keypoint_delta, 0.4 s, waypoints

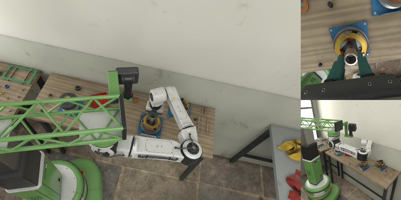R 131 1177 638, -1 100 0, 98 1 -19, 34. Base. Camera 1313, 8 84 54, 100 -10 0

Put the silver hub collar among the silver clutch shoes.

R500505501505500498494500501 B500500500
